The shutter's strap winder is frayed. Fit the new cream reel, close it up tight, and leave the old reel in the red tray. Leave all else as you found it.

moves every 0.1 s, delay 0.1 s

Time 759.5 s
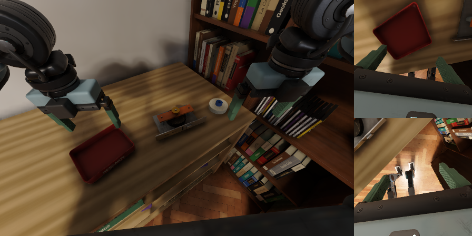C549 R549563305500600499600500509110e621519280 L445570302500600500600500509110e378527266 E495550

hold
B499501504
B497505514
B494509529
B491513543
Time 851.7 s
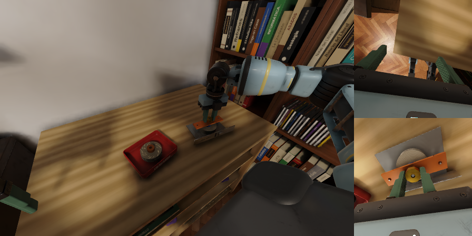C539 R537598364500600500598500519031e603536325 L418573263500600500582500557110e377530199 E465540

R500500500499553501500e499498500
R500500500500552501500
R500500500500552501500
R500500500500553501500
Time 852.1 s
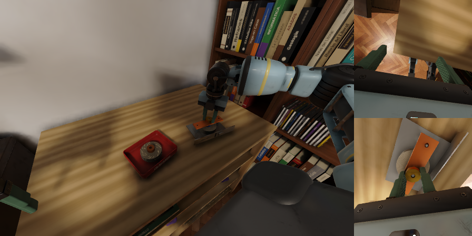C539 R537598365500600500583500444031e603536325 L418573263500600500582500557110e377530199 E465540

R500500500500553500500e499498500
R500500500500552500500
R500500500500552501500
R500500500500553501500e499498500
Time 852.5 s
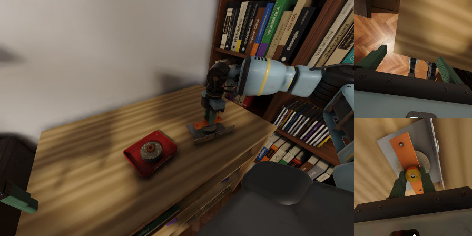C539 R537598365500600500519500402031e603536325 L418573263500600500582500557110e377530199 E465540

R500500500500553500500
R500500501499552500500
R500500501499552501500
R500500501500553501500e499498500
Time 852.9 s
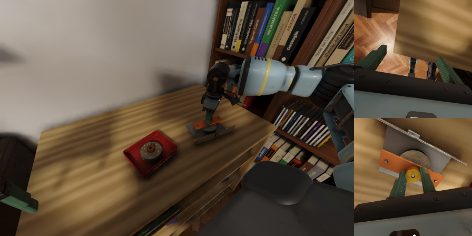C539 R537598364500600500444500417031e603536325 L418573263500600500582500557110e377531199 E465540

R500500501500553501500
R500500501500553501500
R500500501500553501500
R500500501499552501500e499498500
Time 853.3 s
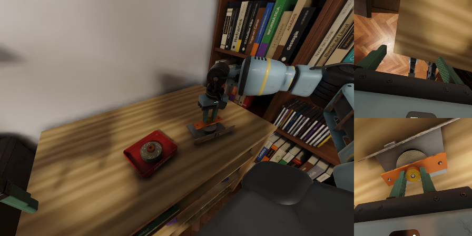C539 R537598364500600500402500481031e603536325 L418573263500600500582500557110e377531199 E465540

R500500501499552501500
R500500501500553501500
R500500501500553501500
R500500501500553501500e499497500
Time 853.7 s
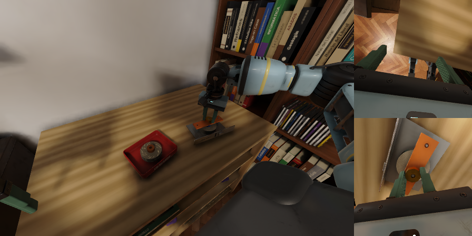C539 R537598364500600500417500556031e603535325 L418573263500600500582500557110e377530199 E465540

R500500501500553500500
R500500501500551500500
R500500500500544500500
R500500500500535500500
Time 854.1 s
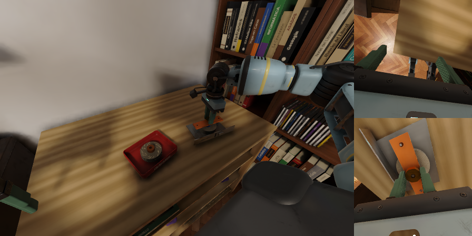C539 R537598365500600500481500598031e603535325 L418573263500600500582500557110e377530199 E465540

R500500500500520500500
hold
hold
R500500500500500500511
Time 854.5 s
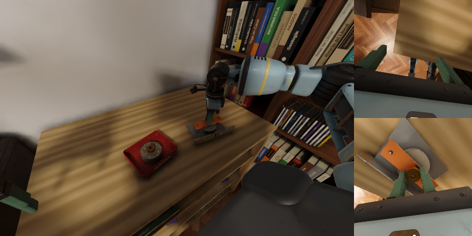C539 R537598364500600500514500599031e603535325 L418573263500600500582500557110e377530199 E465540

hold
hold
hold
R500500500500497500500
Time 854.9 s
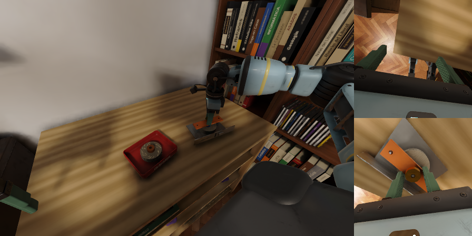C539 R537598364500600500514500599042e603535325 L418573263500600500582500557110e377530199 E465540

R500500500500486500500
R500500500500472500500e501498499
R500500500500458500500
R500499500500449500500
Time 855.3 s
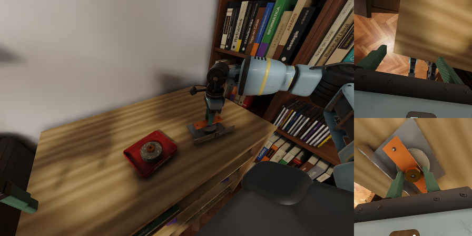C539 R537598364500600500492500600042e603535325 L418573263500600500582500557110e377530199 E465540

R500500500501446500500e500501500
R500500501501445500500
R500500500501444500500
R500500500500444500500e499498500
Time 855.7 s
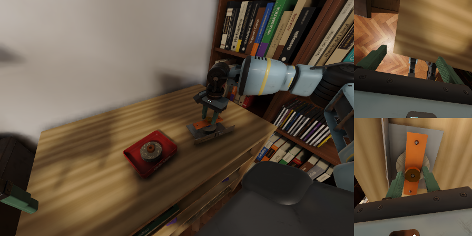C539 R537598365500600500424500565042e603535325 L418573263500600500582500557110e377531199 E465540

R500500500500445499500
R500500500501445499500
R500501500501445500500
R501500500500445500500e501499499
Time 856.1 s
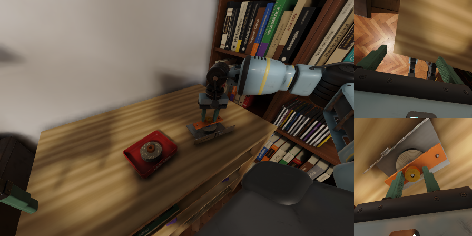C539 R537598365500600500401500487042e603535325 L418573263500600500582500557110e377530199 E465540

R500500500500444500500
R499500500501444500500
R500500500501445500500
R501500500500445499500e501499499
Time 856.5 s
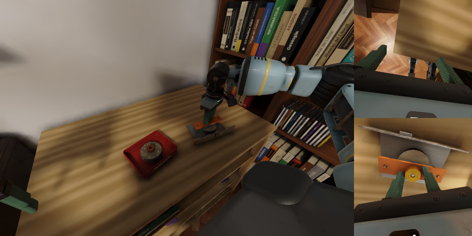C539 R537598365500600500443500418042e603536325 L418573263500600500582500557110e377530199 E465540

R500500500500445499500
R499500500500444500500
R500500500500445500500
R501500500501445500500e501500499
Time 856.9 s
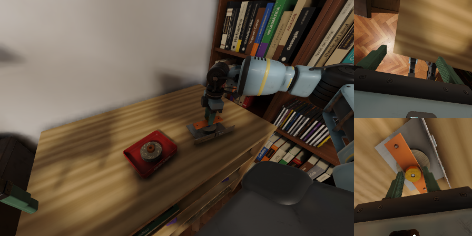C539 R537598365500600500522500402042e603536325 L418573263500600500582500557110e377531199 E465540

R500500500501444500500
R500500500500444500500
R500500500500445499500e499499500
R500500500501445499500
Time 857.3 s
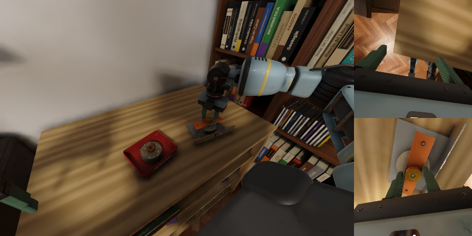C539 R537598365500600500587500451042e603537325 L418573263500600500582500557110e377530199 E465540

R500500500501445500500
R500500500500446500500
R500500500500453500500e499499500
R500500500500464500500
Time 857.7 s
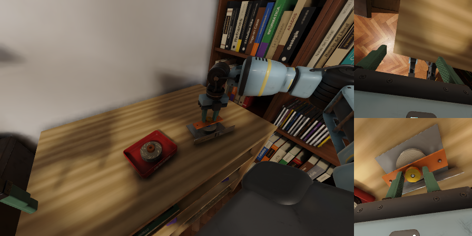C539 R537598364500600500595500530042e603537324 L418573263500600500582500557110e377530199 E465540

R500500500500480500500
R500500500500493500500
hold
hold
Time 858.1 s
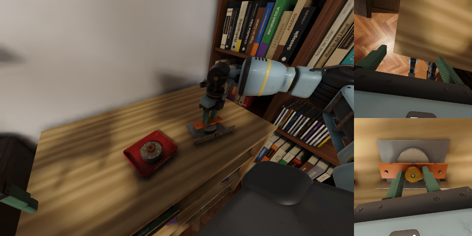C539 R537598365500600500580501560042e603537324 L418573263500600500582500557110e377530199 E465540

R500500500500500499460
R500500500500502499460
R500500500500515500462
R500501500500529501500
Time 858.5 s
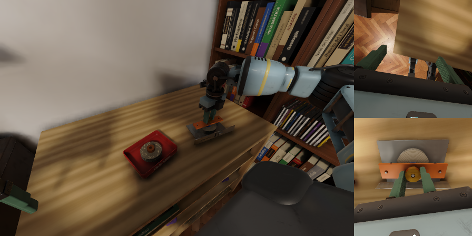C539 R537598364500600500582500557031e603537325 L418573263500600500582500557110e377530199 E465540

R500501500500542500500e499498500
R500501500500551500500
R500501500500554501500
R500501500499555501500e499499500
